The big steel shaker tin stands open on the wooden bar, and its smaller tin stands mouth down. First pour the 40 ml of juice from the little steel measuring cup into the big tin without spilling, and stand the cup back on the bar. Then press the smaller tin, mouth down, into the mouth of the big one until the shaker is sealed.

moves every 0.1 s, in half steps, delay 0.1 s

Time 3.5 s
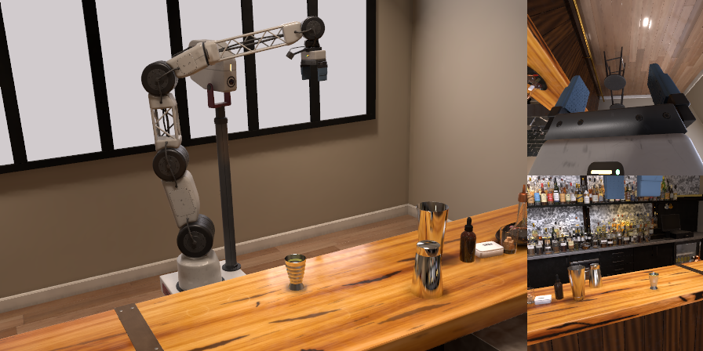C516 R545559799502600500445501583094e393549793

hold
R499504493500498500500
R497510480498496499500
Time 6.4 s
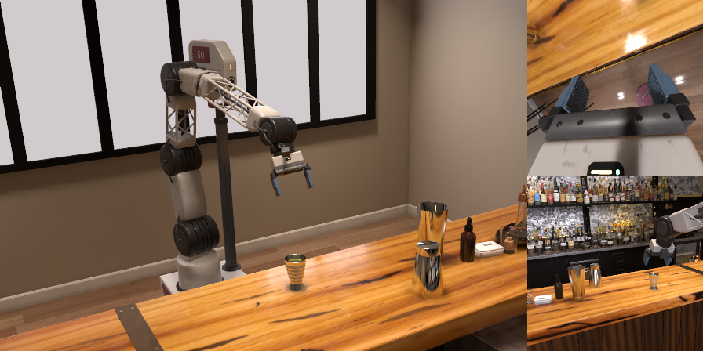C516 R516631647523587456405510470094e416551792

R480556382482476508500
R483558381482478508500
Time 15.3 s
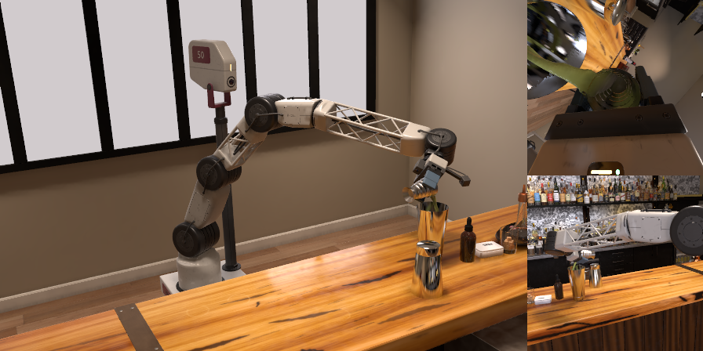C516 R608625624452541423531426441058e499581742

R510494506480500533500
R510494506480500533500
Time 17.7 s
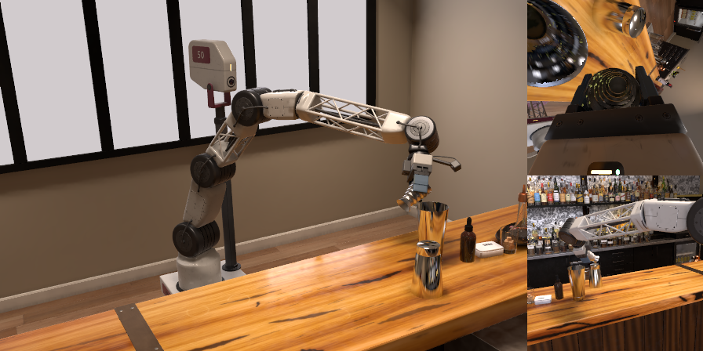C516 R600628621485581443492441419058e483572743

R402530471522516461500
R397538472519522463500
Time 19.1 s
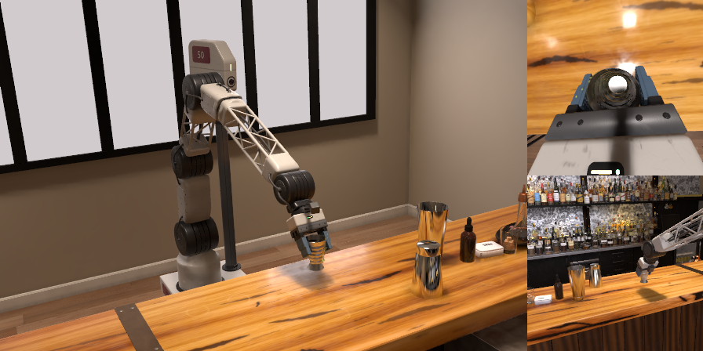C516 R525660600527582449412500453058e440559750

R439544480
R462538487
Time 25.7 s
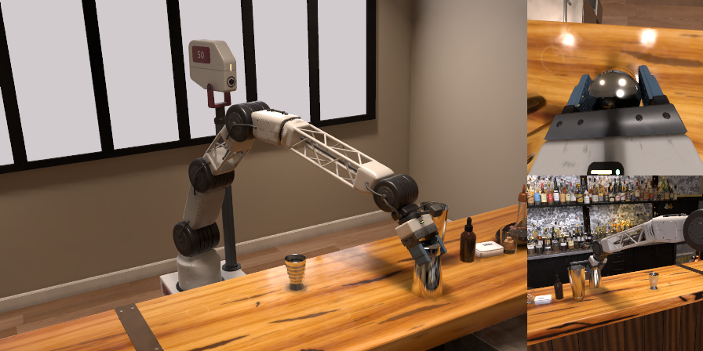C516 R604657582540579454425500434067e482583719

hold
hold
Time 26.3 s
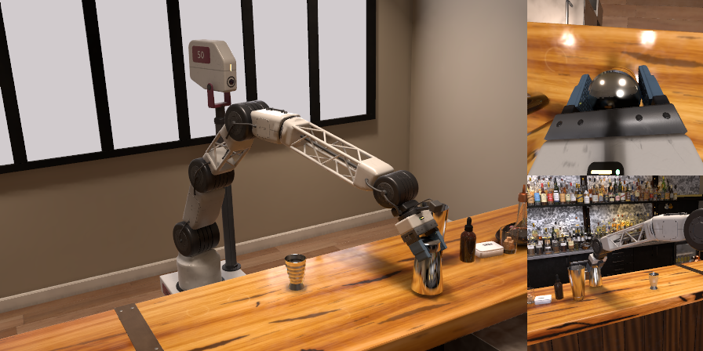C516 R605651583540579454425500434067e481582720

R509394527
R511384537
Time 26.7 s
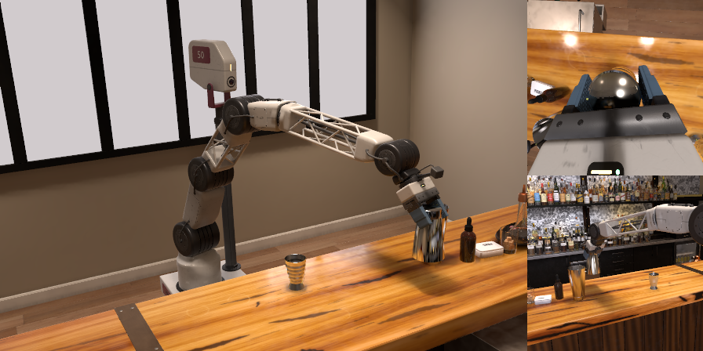C516 R607627590540579454425500434067e479577726

R523398567
R526414581
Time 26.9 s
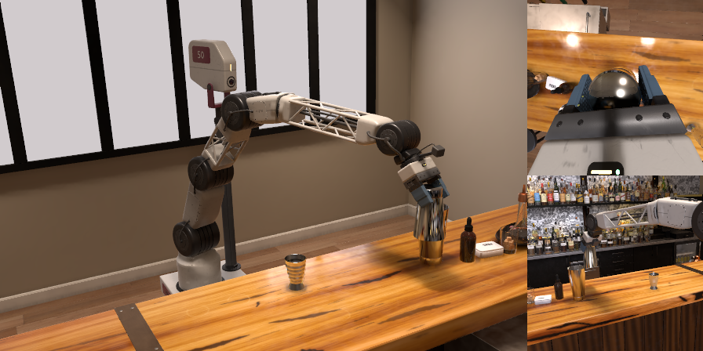C516 R609616597540579454425500434067e478574731

R531442599
R535470607
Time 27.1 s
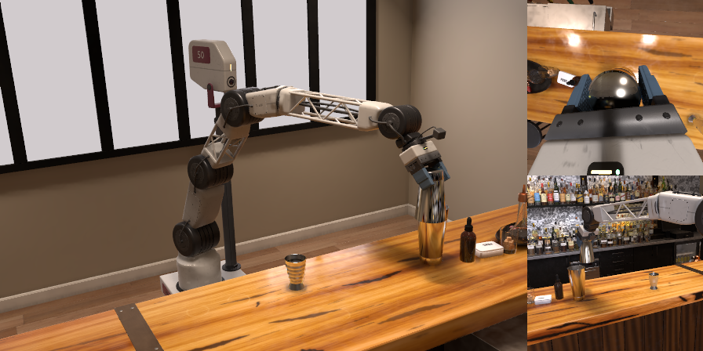C516 R613609608541579454425500434067e477571737

R533496600
R528502587
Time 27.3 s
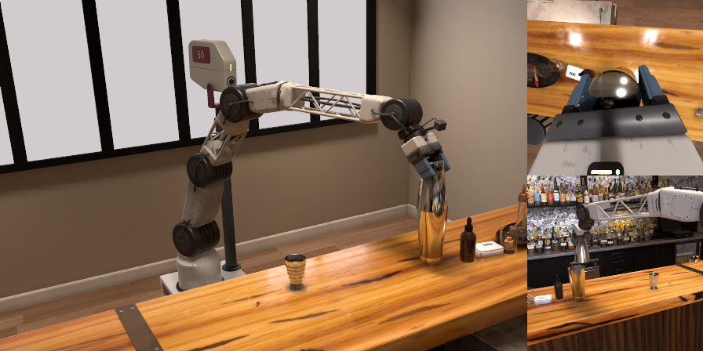C516 R616608619540579454425500434067e476569742

R521508565
R514506545
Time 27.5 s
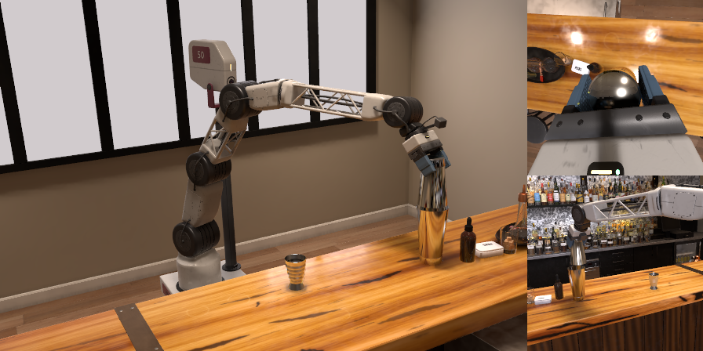C516 R619609626540579454425500434067e476567746

R509508525
R504504512
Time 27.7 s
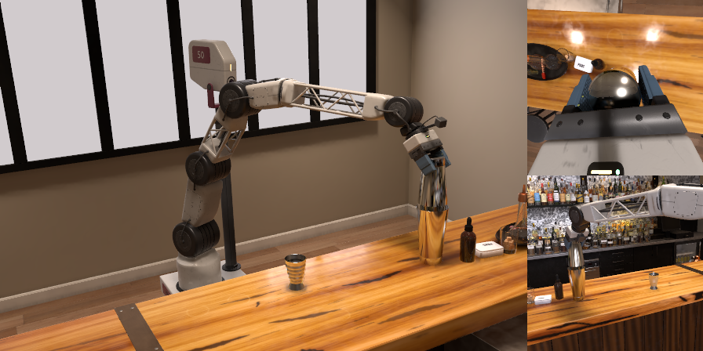C516 R620610629540579454425500434067e475567747

hold
hold
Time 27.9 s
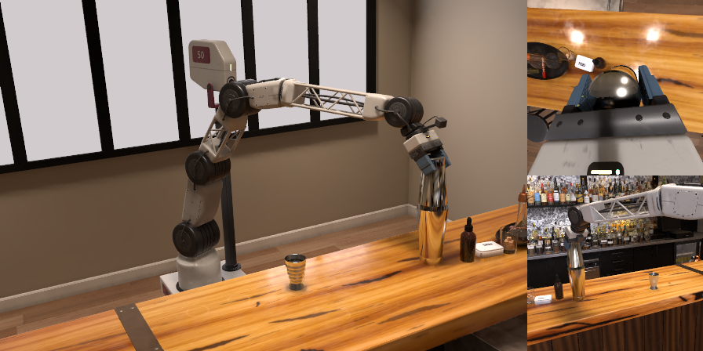C516 R620610630540579454425500434067e475567747

R500498500
hold
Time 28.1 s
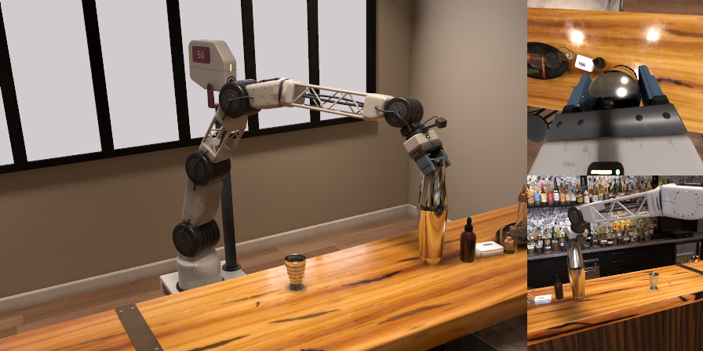C516 R620610630540579454425500434067e475567747

R500500500
R498506499
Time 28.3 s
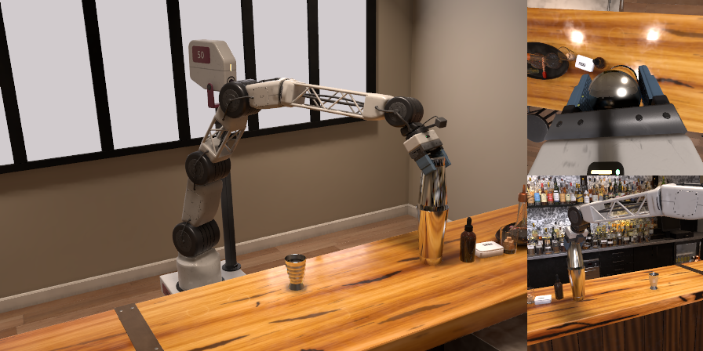C516 R620610630540579454425500434067e475567747

R499512497
R499524497
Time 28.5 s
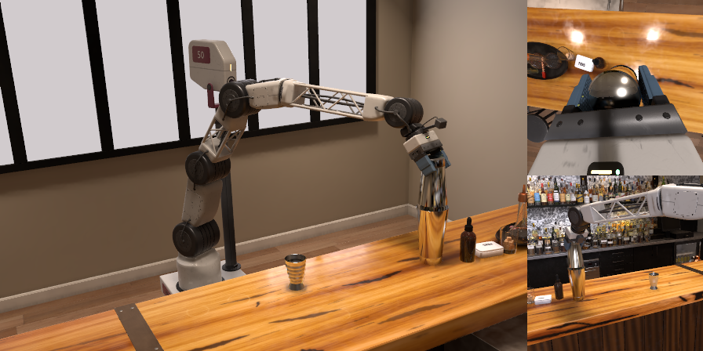C516 R620611630541579454425500434067e475567747

R500534500
R500540500
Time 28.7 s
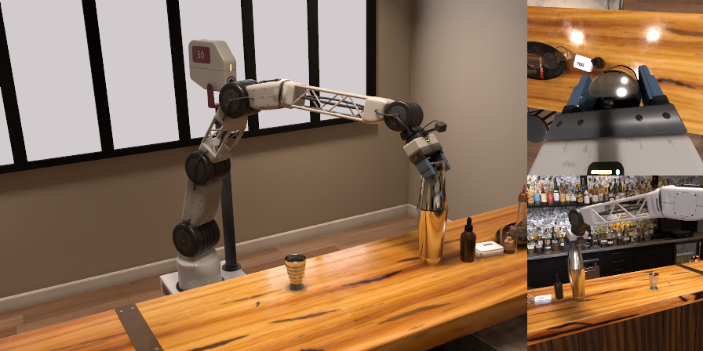C516 R620615629540579454425500434067e476567747

R500540500
R500540500
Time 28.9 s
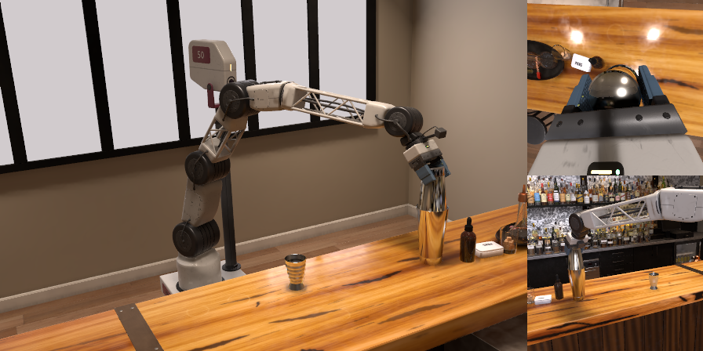C516 R620619629541579454425500434067e476568747

R500538500
R501532498
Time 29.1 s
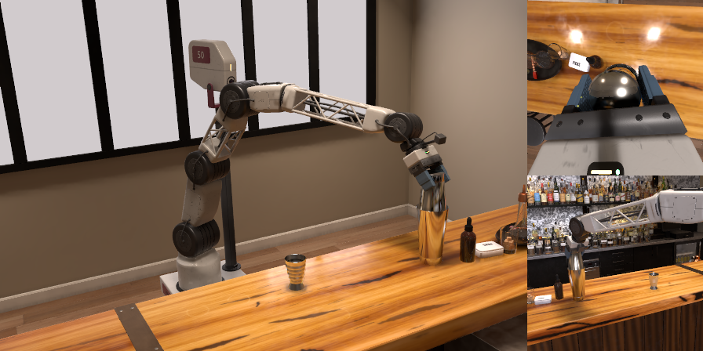C516 R620622630541579454425500434067e476568747

R501540496
R503544497
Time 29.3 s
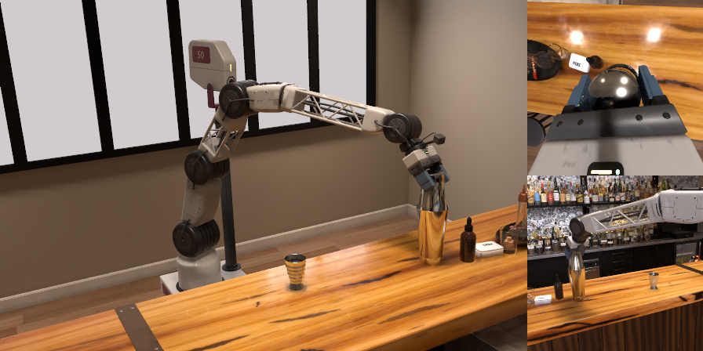C516 R620622630542578454425500434068e475568747

R503542497501500503490
R503536497501500503490
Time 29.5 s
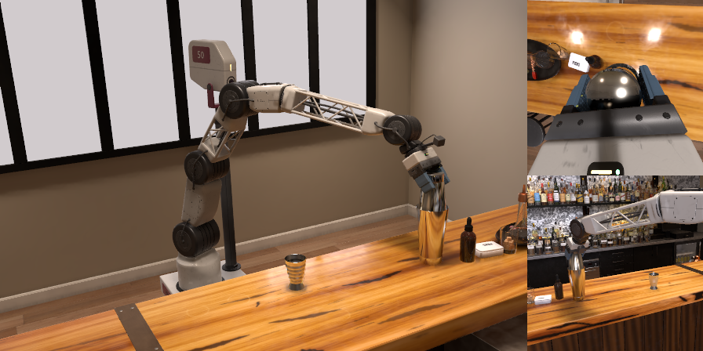C516 R620623630542578454425500434068e475568747

R504536495501500503490
hold
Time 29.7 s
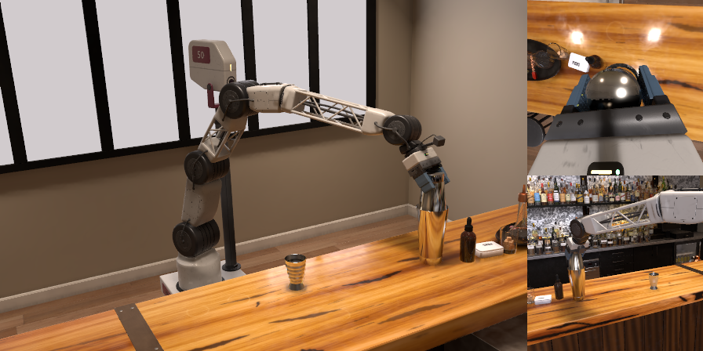C516 R620623630541578454425500434068e476568747

hold
hold
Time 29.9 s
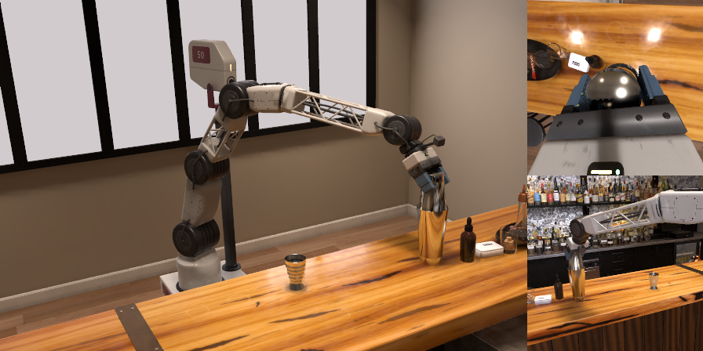C516 R620623630541578454425500434068e476568747

hold
hold
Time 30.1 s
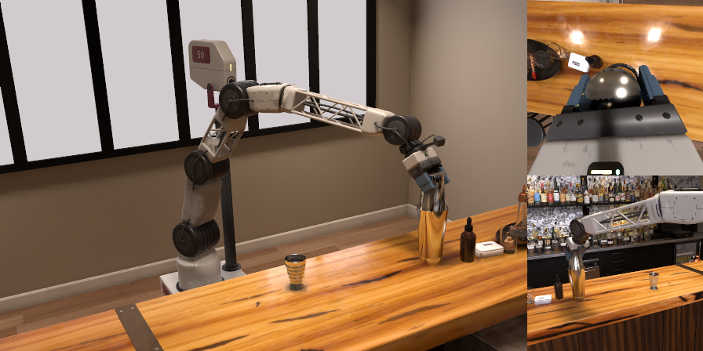C516 R620623630541578454425500434068e476568747

hold
hold
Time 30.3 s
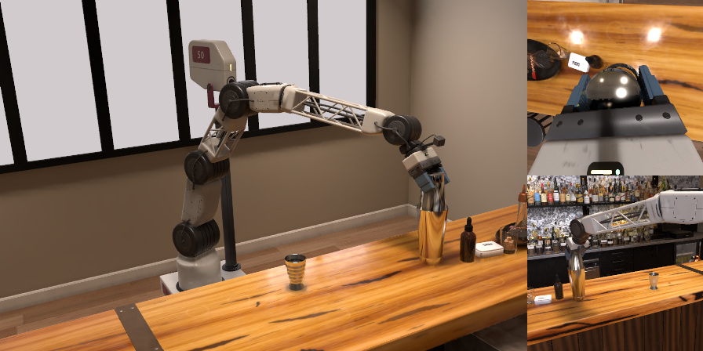C516 R620623630541578454425500434068e476568747

hold
hold
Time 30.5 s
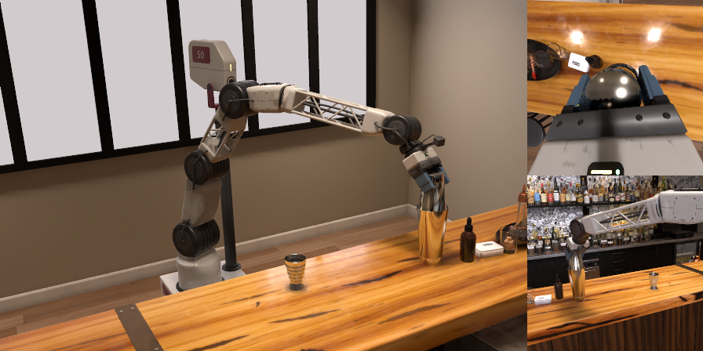C516 R620623630541578454425500434068e476568747

hold
hold
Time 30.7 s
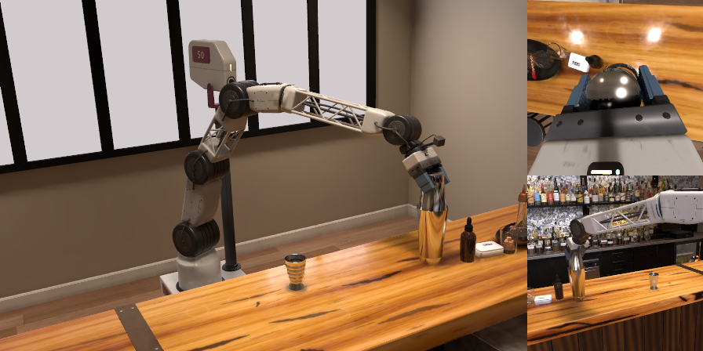C516 R620623630541578454425500434068e476568747

hold
R503528497
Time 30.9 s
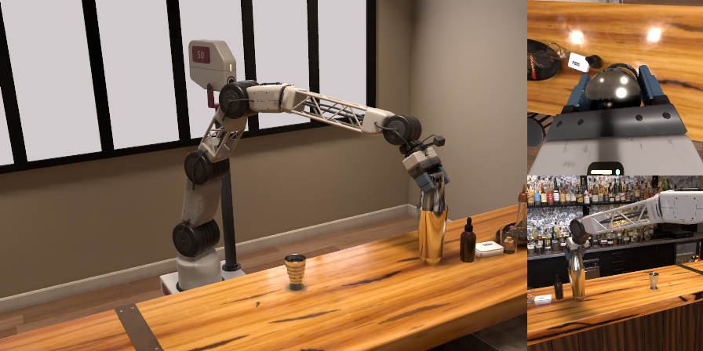C516 R620623630541578454425500434068e476568747

R501518498
R500504500
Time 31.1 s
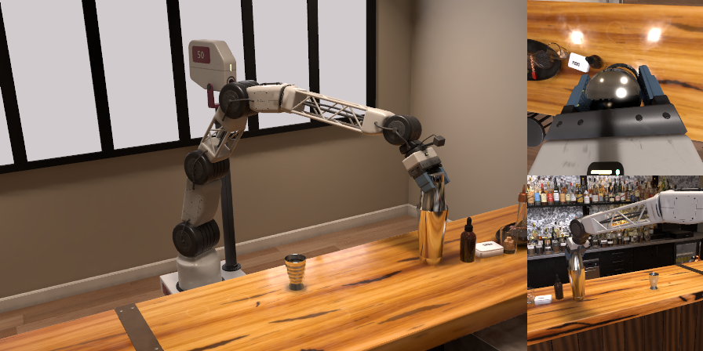C516 R620623630541578454425500434068e475568747

R500492500
R500484500
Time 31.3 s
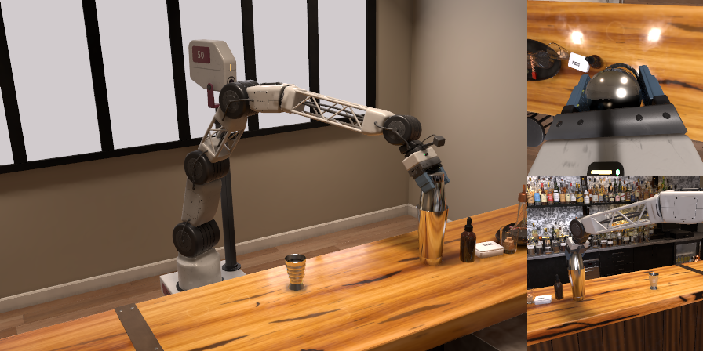C516 R620623630541579454425500434068e476568747

R500480500
hold
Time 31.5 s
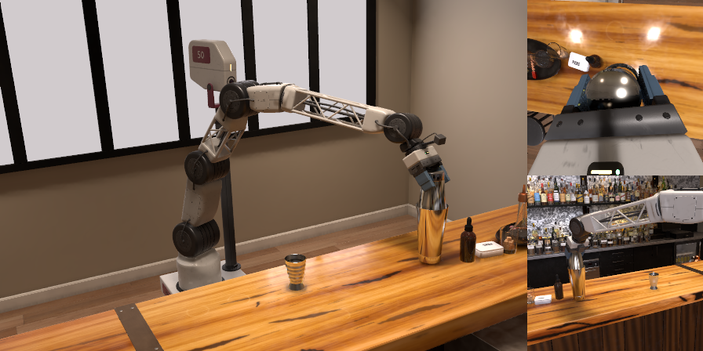C516 R620621630541579454425500434068e476568747

R500496500
hold
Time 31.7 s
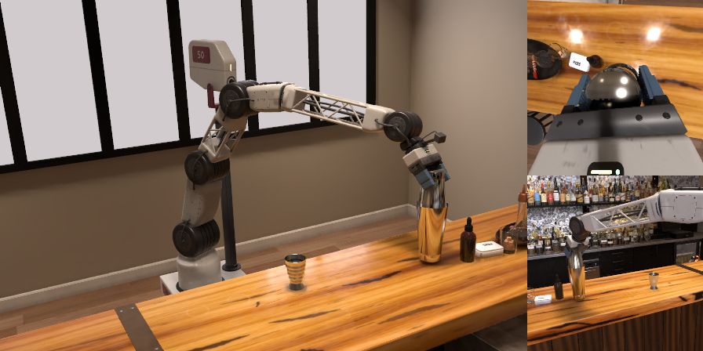C516 R620621630541579454425500434068e476568747

hold
hold
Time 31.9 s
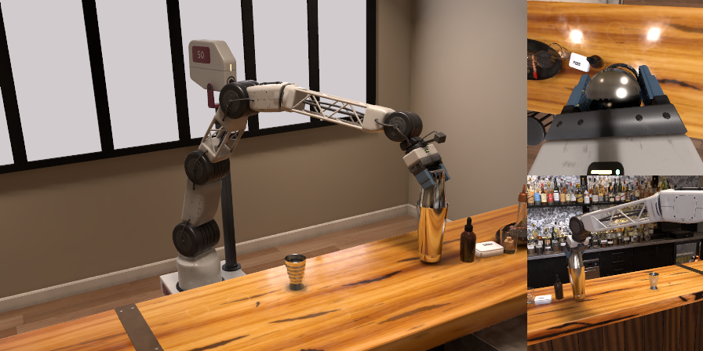C516 R620621630541579454425500434068e476568747

R499500502
R499504502
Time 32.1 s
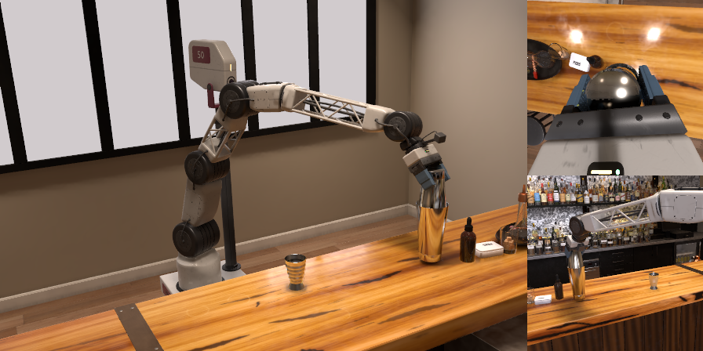C516 R620621630541579454425500434068e476568747

R500508500
R500510500
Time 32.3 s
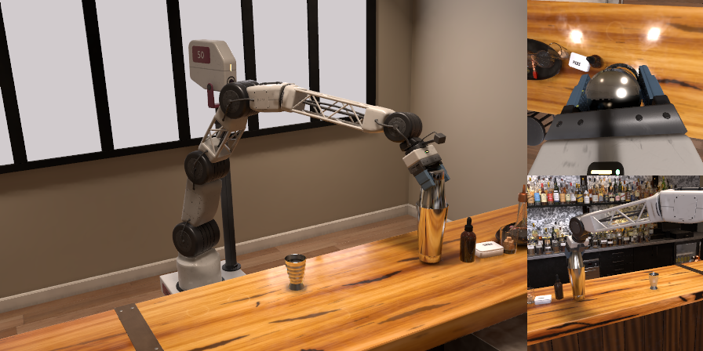C516 R620622630541579454425500434068e476568747

R500508500
R500504500500500500526
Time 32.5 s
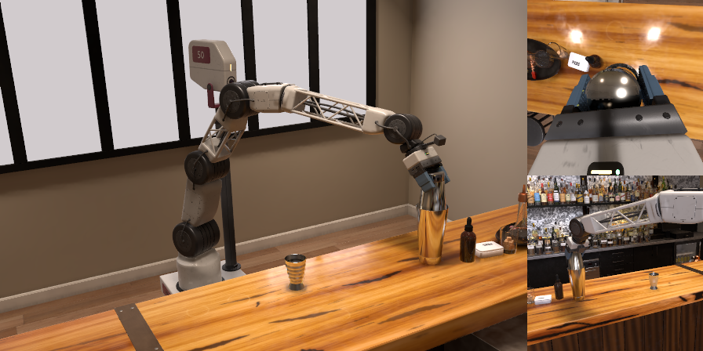C516 R620623630541579454425500434068e476568747

R500502500
hold
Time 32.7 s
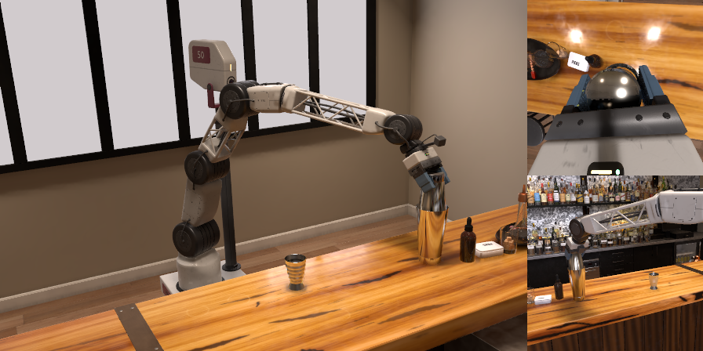C516 R620623630541579454425500434068e476568747

hold
hold
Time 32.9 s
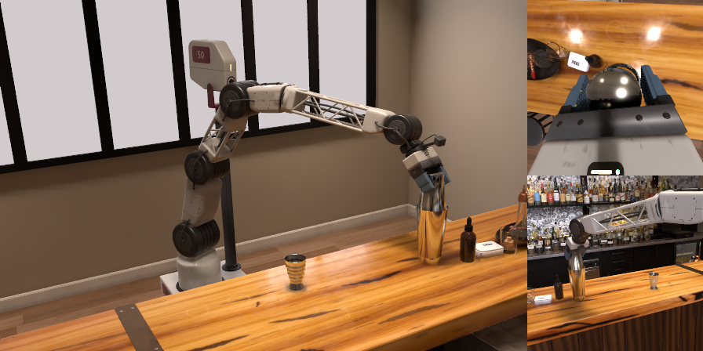C516 R620623630541579454425500434087e476568747

hold
R500500500
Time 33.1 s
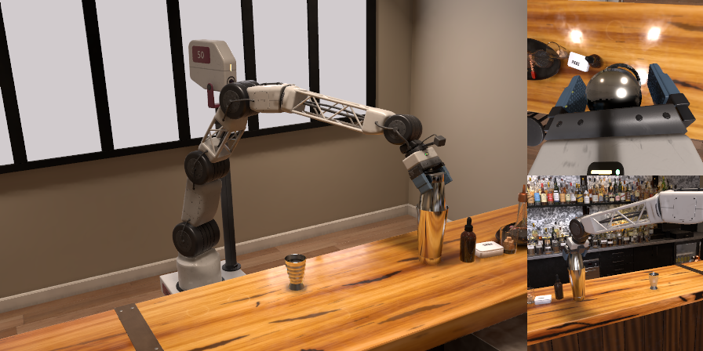C516 R620623630541579454425500434094e476568747

R493492506
R488478514
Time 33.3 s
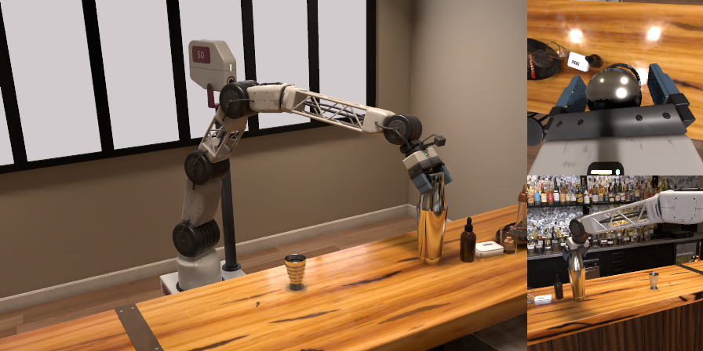C516 R619623630541579454425500434094e475567748

R477454525
R469436535
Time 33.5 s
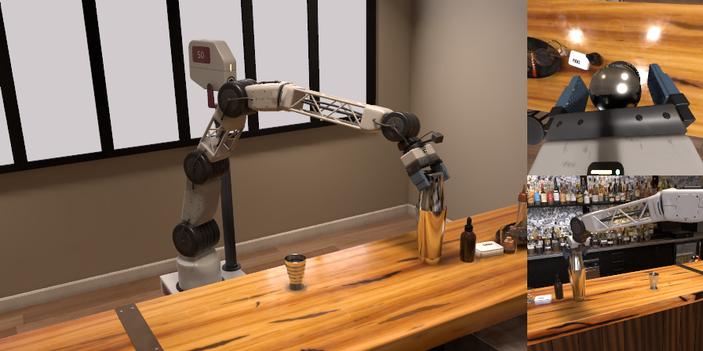C516 R617619633541579454425500434094e473566750

R463426539
R465436540
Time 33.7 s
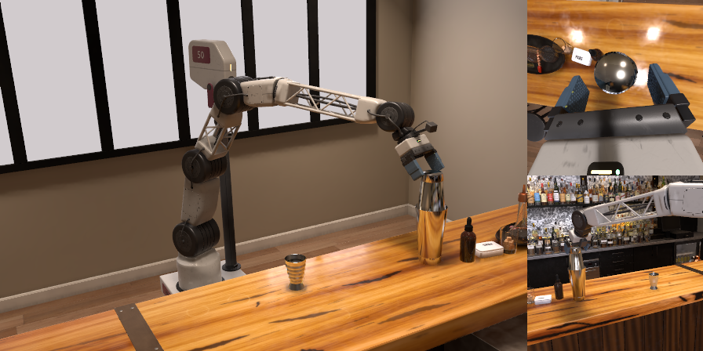C516 R613611637541579454425500434094e468563754

R473448530
R484468519
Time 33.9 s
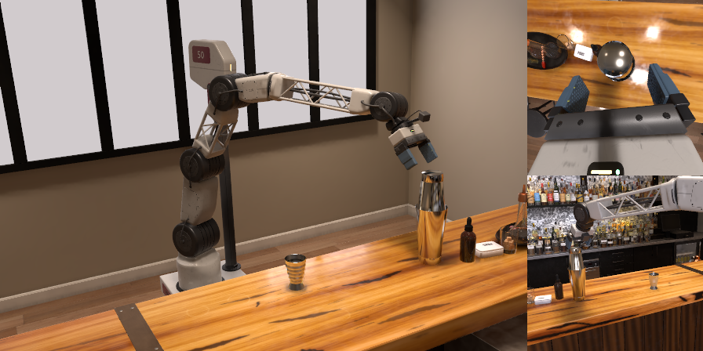C516 R610605640541579454425500434094e464561757

R492486510
hold
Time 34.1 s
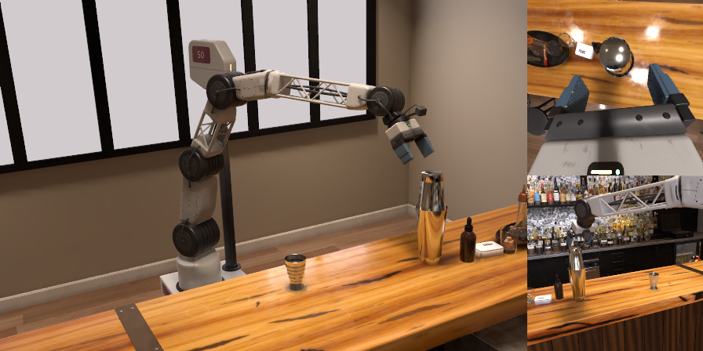C516 R609603642541579454425500434094e463560758

hold
hold
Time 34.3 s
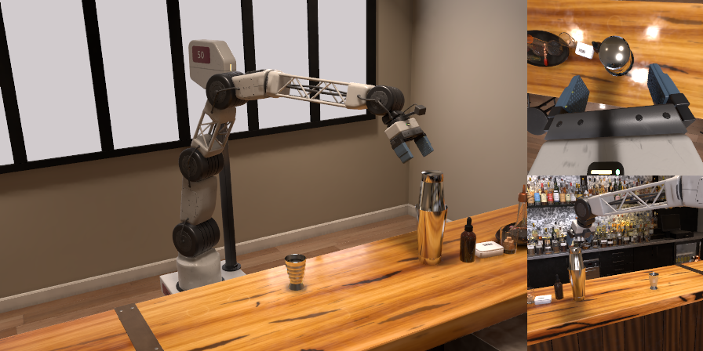C516 R609603642541579454425500434094e463560758

hold
hold
